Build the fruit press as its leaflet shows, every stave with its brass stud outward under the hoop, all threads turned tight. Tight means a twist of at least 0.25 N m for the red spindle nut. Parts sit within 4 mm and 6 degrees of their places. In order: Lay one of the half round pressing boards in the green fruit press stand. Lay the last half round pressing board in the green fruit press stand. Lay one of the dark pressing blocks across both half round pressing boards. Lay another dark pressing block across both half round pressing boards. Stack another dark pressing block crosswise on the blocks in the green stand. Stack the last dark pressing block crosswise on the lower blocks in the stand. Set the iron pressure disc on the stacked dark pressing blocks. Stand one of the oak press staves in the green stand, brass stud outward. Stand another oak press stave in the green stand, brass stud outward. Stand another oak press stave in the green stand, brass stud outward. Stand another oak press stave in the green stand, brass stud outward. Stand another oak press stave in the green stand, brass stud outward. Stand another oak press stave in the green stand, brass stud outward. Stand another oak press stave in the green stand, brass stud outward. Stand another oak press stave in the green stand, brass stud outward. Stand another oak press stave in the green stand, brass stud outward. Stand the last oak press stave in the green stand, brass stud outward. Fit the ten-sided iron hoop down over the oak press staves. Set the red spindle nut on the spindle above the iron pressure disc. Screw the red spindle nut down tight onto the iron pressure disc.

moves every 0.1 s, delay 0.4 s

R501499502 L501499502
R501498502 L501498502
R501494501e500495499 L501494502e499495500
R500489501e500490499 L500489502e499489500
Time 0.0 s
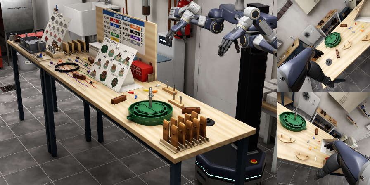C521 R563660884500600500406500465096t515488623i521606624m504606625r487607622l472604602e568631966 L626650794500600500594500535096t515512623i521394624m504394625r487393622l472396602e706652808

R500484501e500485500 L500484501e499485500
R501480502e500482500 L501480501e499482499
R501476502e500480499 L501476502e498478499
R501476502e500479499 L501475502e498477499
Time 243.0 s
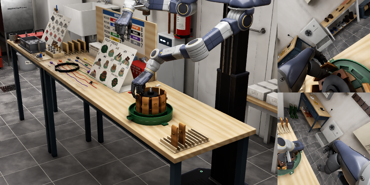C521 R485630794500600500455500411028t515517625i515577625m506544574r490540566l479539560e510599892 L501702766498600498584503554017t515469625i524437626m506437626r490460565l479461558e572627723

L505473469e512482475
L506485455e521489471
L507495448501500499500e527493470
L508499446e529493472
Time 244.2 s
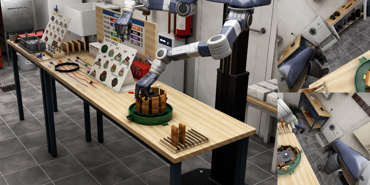C521 R485630794500600500455500411028t515517625i515577625m506544574r490540566l479539560e510599892 L508690724499600499584502554017t515469625i524437626m506437626r490460566l479461559e595616698

L539501462501500500500t500502500i500499500m500499500e540493492
L539502463e539488494
L537506466e533490497
L533512470
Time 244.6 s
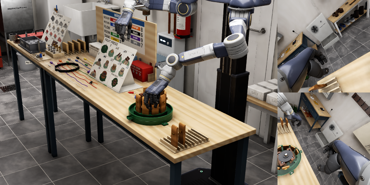C521 R485630794500600500455500411028t515517625i515577625m506544574r490540566l479539560e510599892 L520691703499600499584501554018t515469625i524437626m506436626r490460566l479461559e613613691

L525516477500500499500
L513517489
L505512497
L502505500
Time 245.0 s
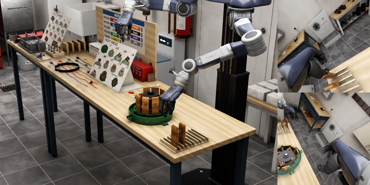C521 R485630794500600500455500411028t515517625i515577625m506544574r490540566l479539560e510599892 L536693686499600500584501554021t515471625i524436626m506436626r490460566l479461559e631609688

hold
hold
hold
hold
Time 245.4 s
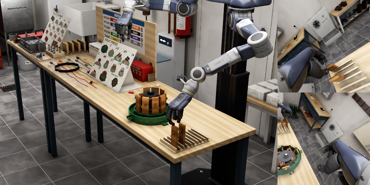C521 R485630794500600500455500411028t515517625i515577625m506544574r490540566l479539560e510599892 L543700680500600501585500553021t515471625i524436626m506435626r490460566l479461559e636612689

hold
L500500501
hold
L500499502
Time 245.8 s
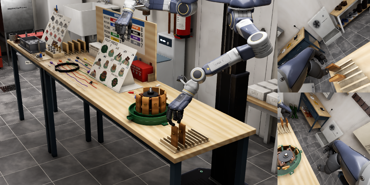C521 R485630794500600500455500411028t515517625i515577625m506544574r490540566l479539560e510599892 L543700680500600500584500554021t515471625i524436626m506435626r490460566l479461559e636612689

hold
hold
L501507500
L501515500
L501517501
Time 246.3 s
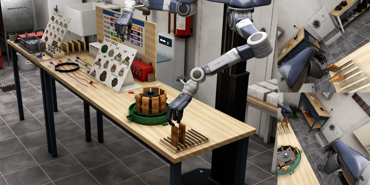C521 R485630794500600500455500411028t515517625i515577625m506544574r490540566l479539560e510599892 L543700680500600500584500554021t515471625i524436626m506435626r490460566l479461559e636612689

L501514501
L501508501
hold
hold
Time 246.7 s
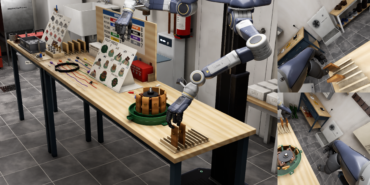C521 R485630794500600500455500411028t515517625i515577625m506544574r490540566l479539560e510599892 L543704680500600500584500554021t515471625i524436626m506435626r490460566l479461559e635615689

Lt500494500i500505500m500505500
Lt500493500i500506500m500506500
Lt500493500i500506500m500506500
Lt500493499i500506499m500506499
Lt500497499i499502499m500502499
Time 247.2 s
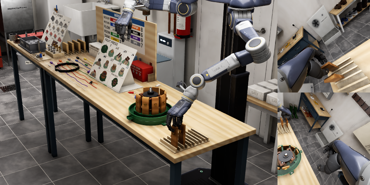C521 R485630794500600500455500411028t515517625i515577625m506544574r490540566l479539560e510599892 L543708680500600500584500554021t515471625i524436626m506435626r490460566l479461559e635618690

Lt501489496i498504498m500504497r500500499l500499499
Lt502482493i498507497m500507496r500500497l501499498
Lt502478492i498510497m500509496l501499497
Lt502480492i498511496r500500497
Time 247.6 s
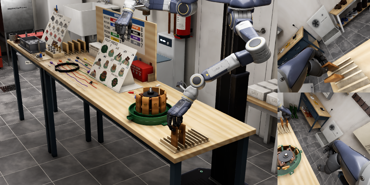C521 R485630794500600500455500411028t515517625i515577625m506544574r490540566l479539560e510599892 L543707680500600500584500554009t515466625i524442626m506442626r490460566l479461559e635618690

Lr500500497l500500498
Lm499510495r500500497l500500498
Lr500500497l500500498
hold
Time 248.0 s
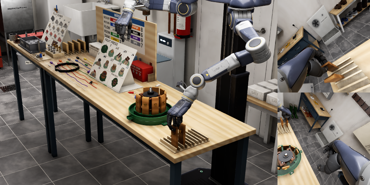C521 R485630794500600500455500411028t515517625i515577625m506544574r490540566l479539560e510599892 L543707680500600500584500554007t515464624i524441625m507442625r490460564l479460557e635618690

Lm499509496r500499497l500499498
hold
L501498500
L501490500r499499498l500499498e497490497
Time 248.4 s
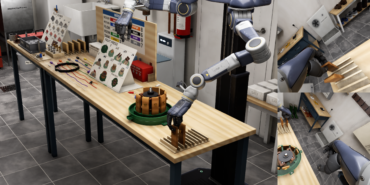C521 R485630794500600500455500411028t515517625i515577625m506544574r490540566l479539560e510599892 L543707680500600500584500554007t515464624i523442625m507442625r490460560l479460554e635618690

L500481503
L496473512
L492467521
L487468532499500500500e488487497
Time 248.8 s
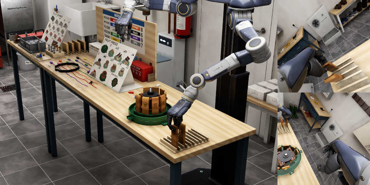C521 R485630794500600500455500411028t515517625i515577625m506544574r490540566l479539560e510599892 L543707680500600500584500554007t515464624i523442625m507442625r490459557l478459552e635618690

L483471540
L480473543499500499500
L480475544499500499500
L481475544499501500500e467494502
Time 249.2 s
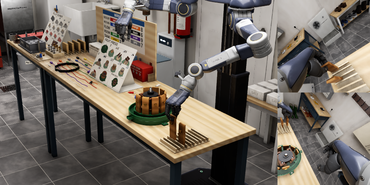C521 R485630794500600500455500411028t515517625i515577625m506544574r490540566l479539560e510599892 L540695686500600500584500554007t515464624i523442625m507442625r490458556l478458551e635612688

L482474543499502500500e464491504
L482474543499503499500e462490506
L481475544499504499500e461490508
L481475544499505500500e464491509
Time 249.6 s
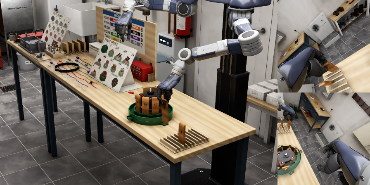C521 R485630794500600500455500411028t515517625i515577625m506544574r490540566l479539560e510599891 L532683705500600498584500554007t515464624i523442625m507442625r490458556l478458551e625610688

L481474543499507500500e464489512
L482474543499508500500e465489514
L482475543499510500500e466488516
L482475543499512500500e469489516
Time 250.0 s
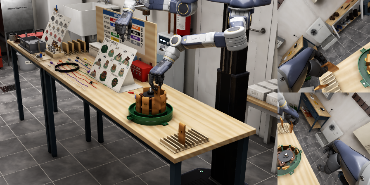C521 R485630794500600500455500411028t515517625i515577625m506544574r490540566l479539560e510599892 L523672724501600496587501549007t515464624i523442625m507442625r490458556l478458551e609605690

Re499500499 L482474543499513500500e471489518
L482475543500514500500e473488519
L482477544500515500500e473489522
L481482545499516501500e474494523
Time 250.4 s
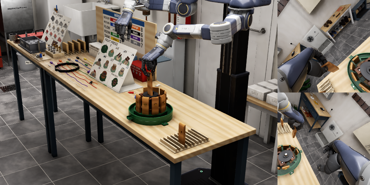C521 R485630794500600500455500411028t515517625i515577625m506544574r490540566l479539560e510599892 L514661743501600494593501537007t515464624i523442625m507442625r490458556l478458551e594600697

L481491545499516501500e475500524
L483509540499515501500e477508524
L487529532500512500500e482518519
L494543518500507500500e489525514
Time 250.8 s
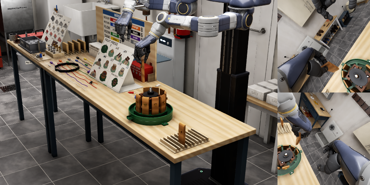C521 R485630794500600500455500411028t515517625i515577625m506544574r490540566l479539560e510599892 L506650763500600493599501515007t515464624i523442625m507442625r490458556l478458551e581594705

L499550506e495528508
L502554500e499530505
L502553498e501529504
L502548499e501527506
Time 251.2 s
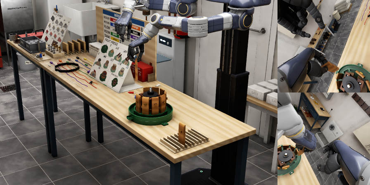C521 R484630794500600500455500411028t515517625i515577625m506544574r490540566l479539560e510599892 L498657779498600492600501495007t515464624i523442625m507442625r490458556l478458551e571597716

L502543500500500501500e501525507
L502532500e501519506
L502520500t502481493i499510497r500499500e501512504
L501509499
